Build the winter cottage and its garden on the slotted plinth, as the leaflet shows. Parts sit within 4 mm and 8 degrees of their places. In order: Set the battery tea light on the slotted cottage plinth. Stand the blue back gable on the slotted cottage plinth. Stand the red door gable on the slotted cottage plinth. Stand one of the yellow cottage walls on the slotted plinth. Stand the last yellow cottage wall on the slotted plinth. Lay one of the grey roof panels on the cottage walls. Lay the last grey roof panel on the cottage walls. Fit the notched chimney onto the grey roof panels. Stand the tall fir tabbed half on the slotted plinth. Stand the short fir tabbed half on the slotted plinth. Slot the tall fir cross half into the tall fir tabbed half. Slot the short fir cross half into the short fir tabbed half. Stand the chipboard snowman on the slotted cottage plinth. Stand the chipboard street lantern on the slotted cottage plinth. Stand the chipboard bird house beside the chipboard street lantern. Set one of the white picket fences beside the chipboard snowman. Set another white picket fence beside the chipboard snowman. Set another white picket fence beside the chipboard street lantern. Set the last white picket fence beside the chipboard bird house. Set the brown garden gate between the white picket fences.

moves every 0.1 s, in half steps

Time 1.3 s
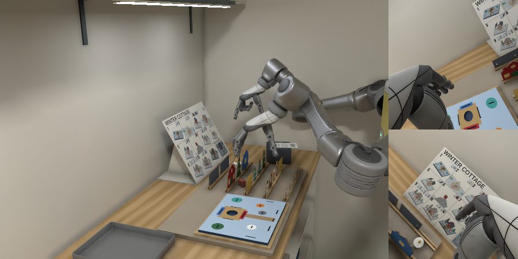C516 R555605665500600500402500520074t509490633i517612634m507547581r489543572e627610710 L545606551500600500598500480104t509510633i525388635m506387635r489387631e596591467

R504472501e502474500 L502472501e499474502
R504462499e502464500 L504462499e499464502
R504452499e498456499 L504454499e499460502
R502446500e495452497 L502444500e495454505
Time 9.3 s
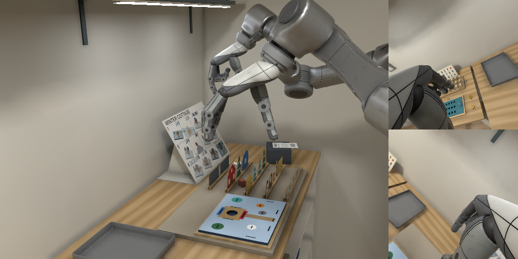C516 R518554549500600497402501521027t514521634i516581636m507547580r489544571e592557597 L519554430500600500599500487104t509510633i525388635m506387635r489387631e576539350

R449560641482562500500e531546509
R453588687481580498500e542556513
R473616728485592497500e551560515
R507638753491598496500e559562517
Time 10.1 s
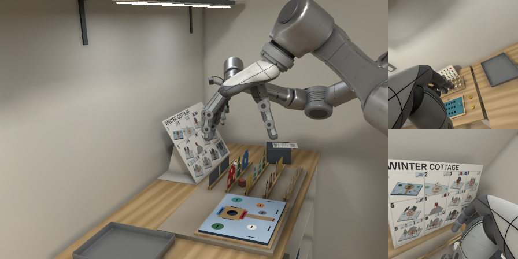C516 R524604637495599487486512598027t514521634i516581635m507547580r489544571e614579603 L519554431500600500599500487104t509510633i525388635m506387635r489387631e576539350

R616596639516554488500e542530503
R588562588512536491500e527520502
R549532544509518494500
R519510512
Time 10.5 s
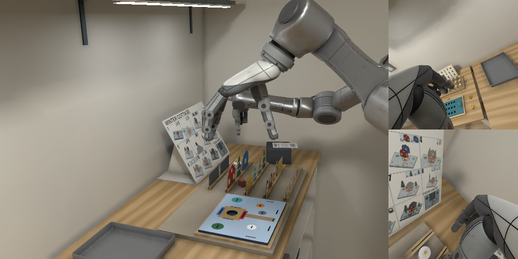C516 R542619659499600495514505599027t514521634i516581635m507547580r489544571e621584604 L519554431500600500599500487104t509510633i525388635m506387635r489387631e576539350

R504498501504502499500
R501496498
hold
hold
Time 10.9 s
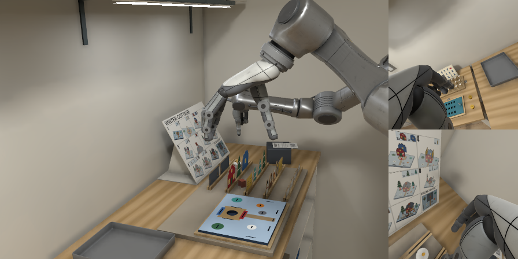C516 R542619659499600497515503599027t514521634i516581635m507547580r489544571e621584604 L519554430500600500599500487104t509510633i525388635m506387635r489387631e576539350

hold
R501496496
hold
hold
hold
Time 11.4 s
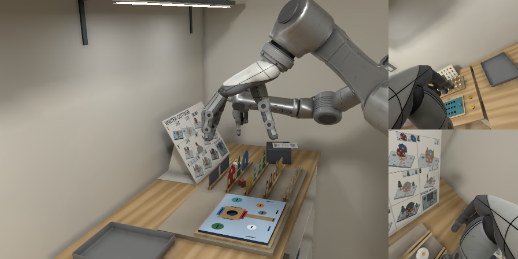C516 R542619659499600497515503599027t514521634i516581635m507547580r489544571e621584604 L519554430500600500599500487104t509510633i525388635m506387635r489387631e576539350

R502520501
R501544504
R499566504
R497578505
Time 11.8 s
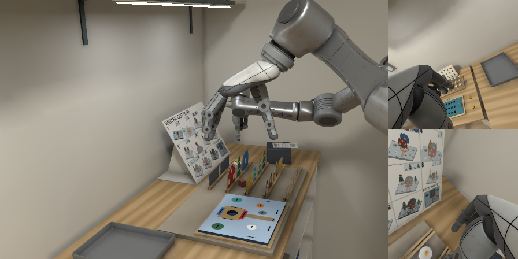C516 R542627660500600496515504599027t514521634i516581635m507547580r489544571e621586602 L519554430500600500599500487104t509510633i525388635m506387635r489387631e576539350

R499584502
R500580500
R502566500
R501548498
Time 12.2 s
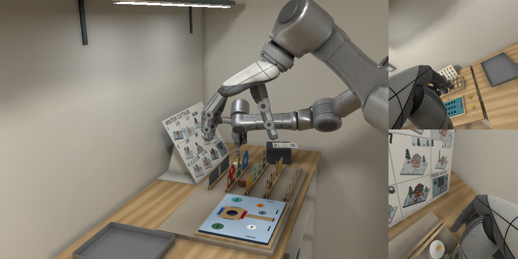C516 R541645661500600496515504599027t514521634i516581635m507547580r489544571e618590598 L519554430500600500599500487104t509510633i525388635m506387635r489387631e576539350

R503524497
hold
hold
hold
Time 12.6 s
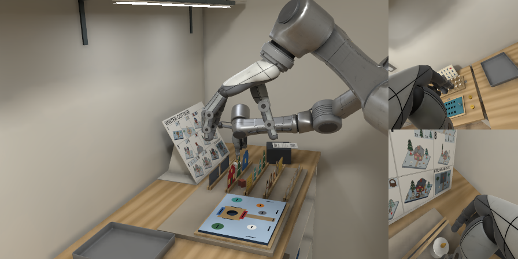C516 R541648661499600497515504599027t514521634i516581635m507547580r489544571e618590597 L519554430500600500599500487104t509510633i525388635m506387635r489387631e576539350

R501514498
R501530498t500503500i500498500
R501538498t501506500i500495500
R501536498i500495500
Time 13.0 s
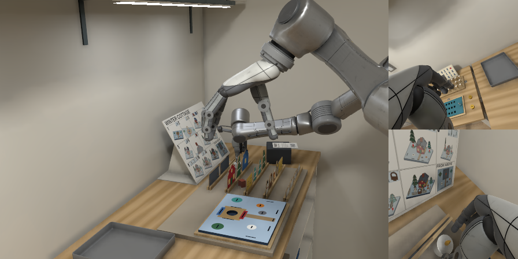C516 R541654660499600496515504599023t514523634i516579636m507547580r489544571e617591595 L519554430500600500599500487104t509510633i525388635m506387635r489387631e576539350

R501522498t501504500i500494500
Rt501503500i500494500
Rt499500500i500498500
R503498497t500505499i500495499m500500498r500500499
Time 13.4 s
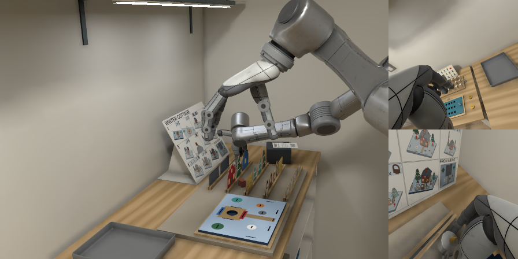C516 R541657660499600497515503599019t514526634i516575636m507547580r489544571e616591594 L519554430500600500599500487104t509510633i525388635m506387635r489387631e576539350

Rm500500496r500500497
Rt501507499i501493499r500500497
R501494498t500507499m500500497r500500497
R503474497500498500500m500500497r500500497
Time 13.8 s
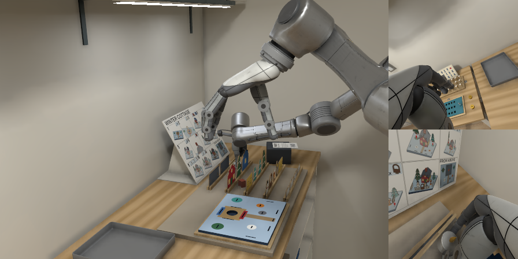C516 R541656660499600497515503599018t515527634i516574636m507547576r489544568e616591594 L519554430500600500599500487104t509510633i525388635m506387635r489387631e576539350

R503450495500494500500t500506499m500500497r500500497e517492519
R501424485500486500500t500506499m500500497r500501497e531492528
R498404472500476500500
R495406450500470500500
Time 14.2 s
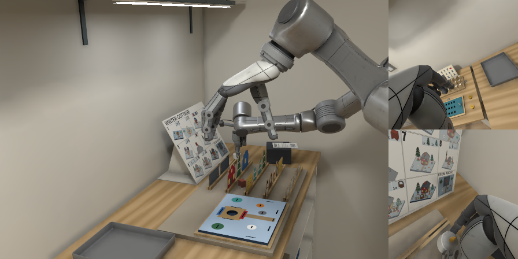C516 R541642657499600497505503600018t515527634i517574636m507547573r489545564e623591599 L519554431500600500599500487104t509510633i525388635m506387635r489387631e576539350

R491416426500468498500
R487436409500468498500
R484452397498470499500e513510495
R485470391498470499500e508514490
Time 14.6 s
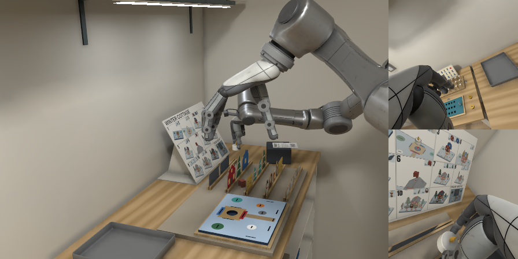C516 R538628640501600498482503598018t515527634i517574636m507547572r489545564e629593601 L519554430500600500599500487104t509510633i525388635m506387635r489387631e576539350

R484480389498468500500e503516485
R484490387498468500500e497520480
R484496387498470499500e493518477
R486502384498470499500e490520476
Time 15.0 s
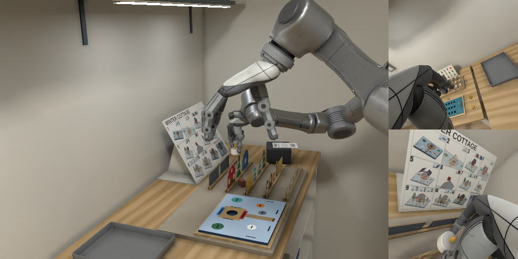C516 R535626616501600498461503592018t515527634i517574636m507547572r489545564e630597597 L519554430500600500599500487104t509510633i525388635m506387635r489387631e576539350

R484504387498468500500e488518474
R484510385498468500500e487518470
R484512387500468500500e483516469
R484514387498470500500e481516470
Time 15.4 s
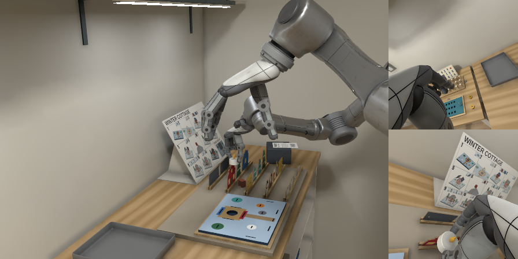C516 R531628592502600498441503581018t515527634i517574636m507547572r489545564e629601592 L519554430500600500599500487104t509510633i525388635m506387635r489387631e576538350

R485516391498470500500
R485520391498468499500
R485522393498470500500
R485528393498470500500
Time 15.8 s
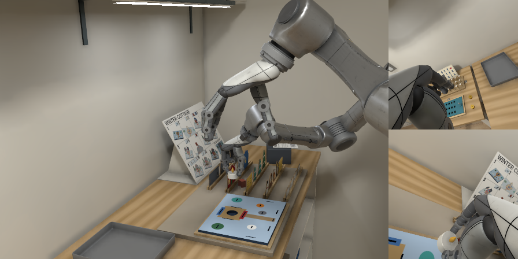C516 R527632569503600498424503565018t515527634i517574636m507547572r489545564e625605584 L519554430500600500599500487104t509510633i525388635m506387635r489387631e576539350

R486536396500470500500e480512468
R488548404500470500500e485510471
R491560418498470500500
R494564446498476500500
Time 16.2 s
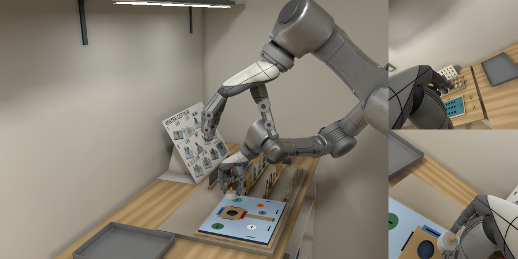C516 R524642548504600500412504547018t515527634i517574636m507547572r489545564e622608578 L519554430500600500599500487104t509510633i525388635m506387635r489387631e576539350

R498558476498486500500
R503534495498492500500
R502510501
R502500501499500502500
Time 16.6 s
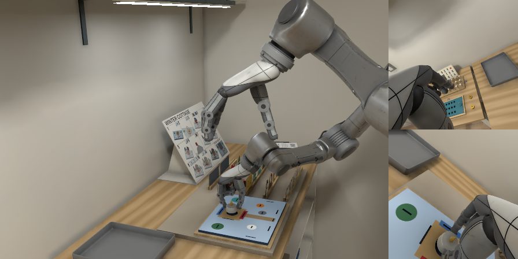C516 R524651545504600499408504540018t515527634i517574636m507547572r489545564e624609576 L519554430500600500599500487104t509510633i525388635m506387635r489387631e576539350

hold
hold
hold
hold
R501498504
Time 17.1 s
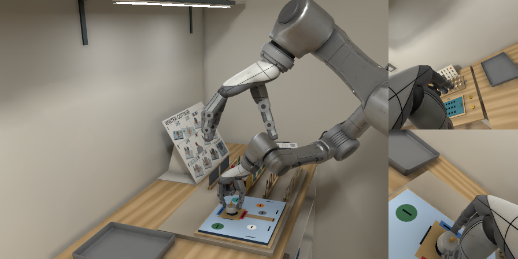C516 R524651545503600499409503540018t515527634i517574636m507547572r489545564e624609576 L519554430500600500599500487104t509510633i525388635m506387635r489387631e576539350

R501498506
hold
hold
hold
R504504501
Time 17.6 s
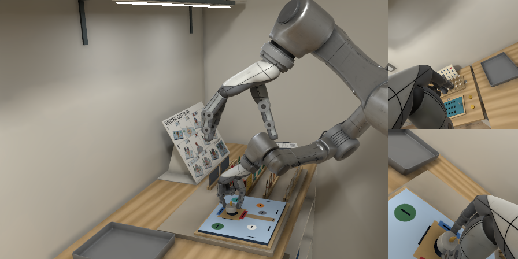C516 R524651545503600499409503540018t515527634i517574636m507547572r489545564e624609576 L519554430500600500599500487104t509510633i525388635m506387635r489387631e576539350

R506508501
hold
R504500499
hold
hold
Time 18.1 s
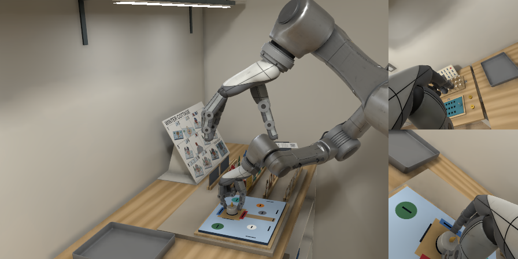C516 R524652545503600499409503541018t515527634i517574636m507547572r489545564e625610576 L519554430500600500599500487104t509510633i525388635m506387635r489387631e576539350

hold
R502500500499500502500
R502504500
R502506501
R502504501
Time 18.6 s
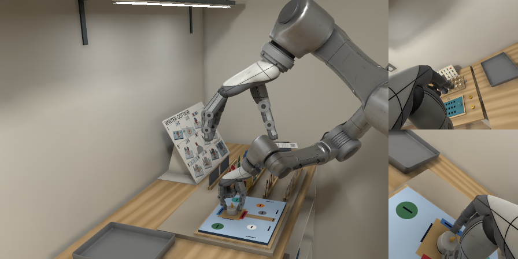C516 R524653545502600498409503540018t515527634i517574636m507547572r489545564e626610576 L519554430500600500599500487104t509510633i525388635m506387635r489387631e576539350

R502504501
hold
R502502500
hold
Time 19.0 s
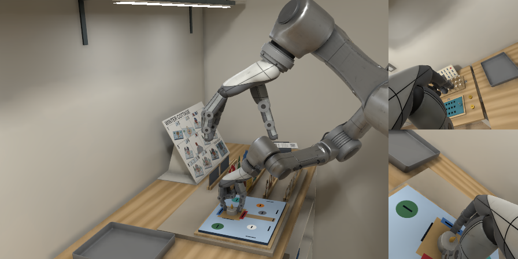C516 R524654545502600498409503541018t515527634i517574636m507547572r489545564e626610576 L519554430500600500599500487104t509510633i525388635m506387635r489387631e576539350

R502500501
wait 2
Rt501504499i500495499m500501499
Rt500501500i500498500m500500499
Rt500499500i500501500m500499500
Rm500499501
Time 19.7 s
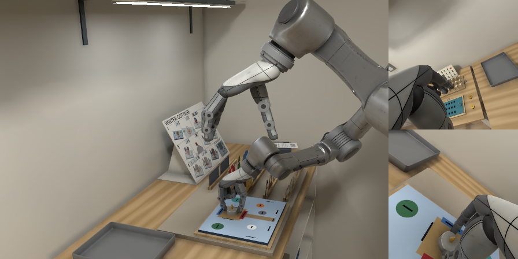C516 R524654545502600498409503540019t514526634i516575636m507547571r489545564e626610576 L519554430500600500599500487104t509510633i525388635m506387635r489387631e576539350

Rt500499500i500501500m500500501
Rt500499500i500501500
Rt499497500i500503500
R502498500t499495500i500506500m500500502r500499502
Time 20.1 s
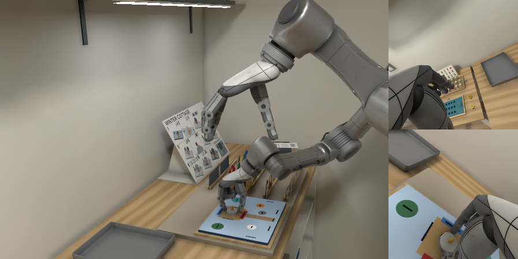C516 R524654545502600498409503540022t514524634i516577636m507547573r489545564e626610576 L519554430500600500599500487104t509510633i525388635m506387635r489387631e576539350

Rt499497500i500504500m500500505r500499505
Rm500500506r500499505
Ri500500499r500500504
Rm500500503r500500503
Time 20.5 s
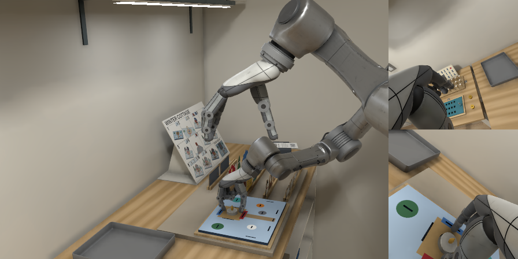C516 R524654545502600498409503540027t514521634i516581636m507547579r489543569e626610576 L519554430500600500599500487104t509510633i525388635m506387635r489387631e576539350

hold
hold
hold
R502478501
R503456505
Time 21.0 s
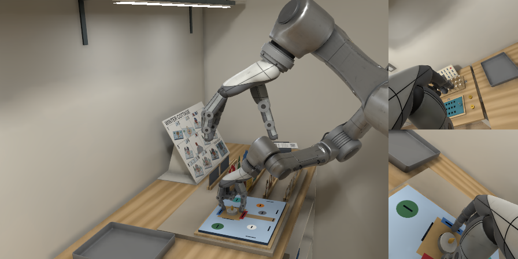C516 R524652545502600498409503540027t514521634i516581635m507547580r489543571e626610576 L519554430500600500599500487104t509510633i525388635m506387635r489387631e576539350

R505444521e489482525
R510442543e499476539
R519448572502500501500e516474552
R524458595t501502500i500499500e531474563
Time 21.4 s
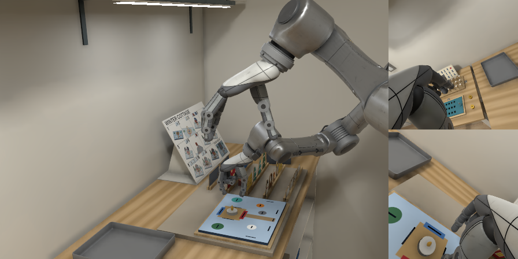C516 R526641554502600499409502541027t514521634i516581635m507547580r489543571e627606584 L519554430500600500599500487104t509510633i525388635m506387635r489387631e576539350

R529468606t501506500i500496500e540472565
R529472608500500502500t502509500i500492500e544468564
R529474608t502510500i500490500
R529476608t501509500i500489500
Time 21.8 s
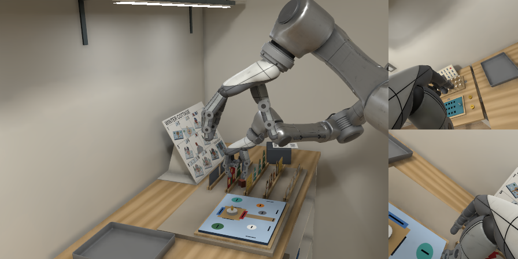C516 R532635576500600500409500540014t515530634i516574635m507547580r489543571e637599598 L519554430500600500599500487104t509510633i525388635m506387635r489387631e576539350

R529478608500500502500t501504500i500496500
R527480609t500503500i500496500
R527482609502500501500t500503499i500496499m500500499r500500499
R529482608502500501500t500501500i500499500m500501500r500500501
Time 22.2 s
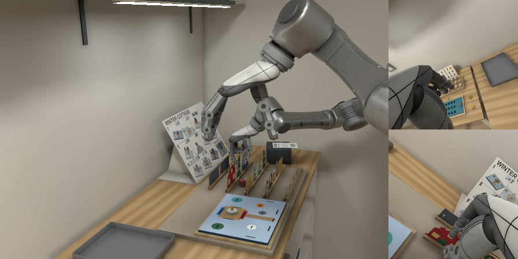C516 R537631600499600500408500540005t516535634i517567635m507547580r489543571e648591608 L519554430500600500599500487104t509510633i525388635m506387635r489387631e576539350

R529484608t500501500i500499500r500500501e540454540
R529484608t500504499i500496499m500500498r500500498e535452537
R529486608502502501500t499500500i499500500m499500500r500500499e532456532
R529490608503500503500i500501500m500500501
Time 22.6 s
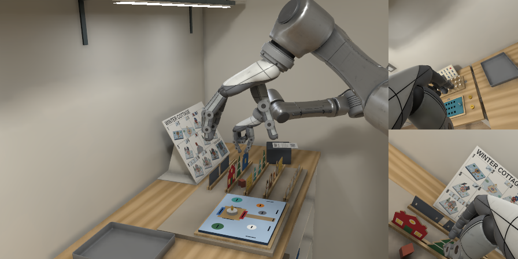C516 R543628623499600501409499541002t516538634i517564635m507547579r489543570e656581616 L519554430500600500599500487104t509510633i525388635m506387635r489387631e576539350

R529494608i500502501r500500501
R528502604r500500501
R520516579500502502500
R514528550
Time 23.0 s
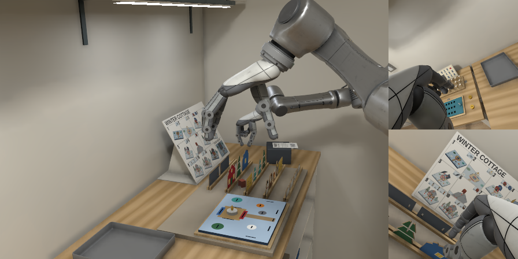C516 R548629645497600501409497540005t516536634i517566636m507547580r489543571e661575620 L519554431500600500599500487104t509510633i525388635m506387635r489387631e576539350

R507524523502500501500
hold
hold
hold
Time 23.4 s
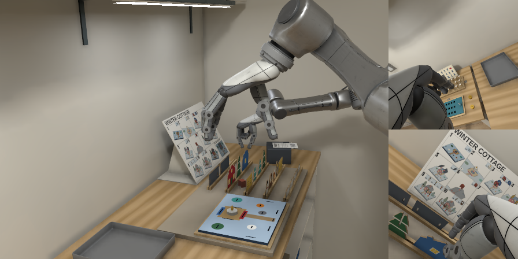C516 R549633648497600501408496540005t516536634i517566636m507547580r489543571e661576620 L519554431500600500599500487104t509510633i525388635m506387635r489387631e576539350

hold
hold
R501496494
hold
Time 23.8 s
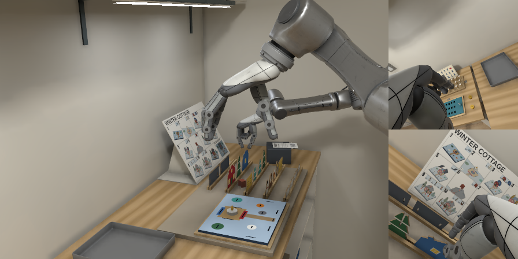C516 R549633647497600502409496540005t516536634i517566636m507547580r489543571e661576620 L519554431500600500599500487104t509510633i525388635m506387635r489387631e576539350

hold
hold
R502514500
R500528500t500502500i500498500
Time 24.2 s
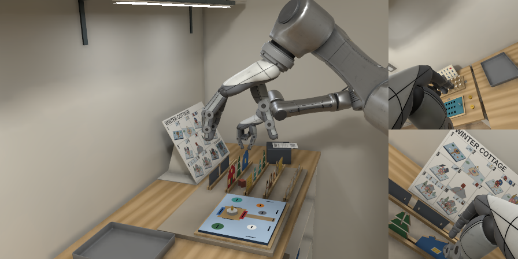C516 R549635647497600501408497540005t516536634i517566636m507547580r489543571e661577619 L519554430500600500599500487104t509510633i525388635m506387635r489387631e576539350

R500534500t501505500i500495500
R500532500i501494500
R501520498t501504500i501494500
R502504500500500500500t501504500i501494500
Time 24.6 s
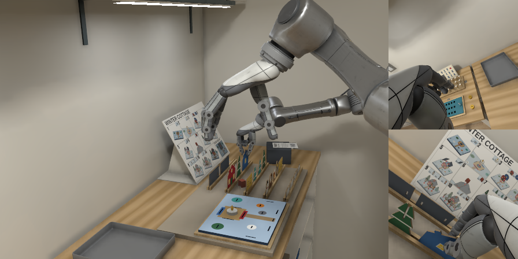C516 R548641648497600501409497540000t517541634i518559636m507547580r489543571e659580617 L519554431500600500599500487104t509510633i525388635m506387635r489387631e576539350

Ri500495499
Rt500501500i500497499
R501498498t501504498i501494498m500500499r500500499
Rt500506498i501493498m500500496r500500497
R501494498
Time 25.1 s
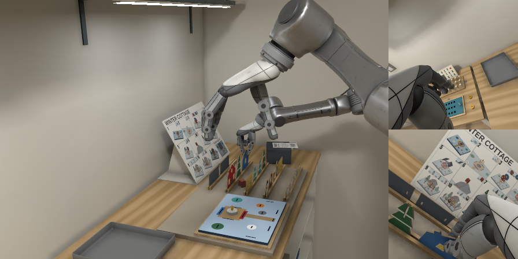C516 R548641648497600501409497540000t517542634i518557636m507547579r489543570e659580617 L519554431500600500599500487104t509510633i525388635m506387635r489387631e576539350

R501476498t500506498m500500497r500500497
R503454495t500506498m500500497r500500497
R503430485t500506498m500500497r500500497
R501418467
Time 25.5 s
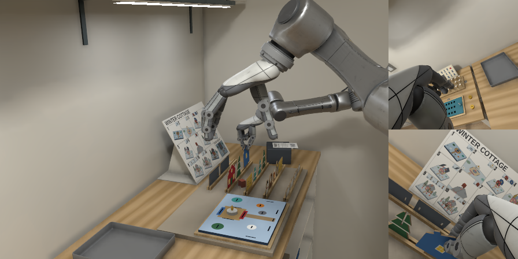C516 R548632646497600501409496540000t517542634i518557636m507547574r489544566e661576620 L519554431500600500599500487104t509510633i525388635m506387635r489387631e576539350

R498426439t500506498m500500497r500501498
R496444413500502500500
R495468399
R493488391
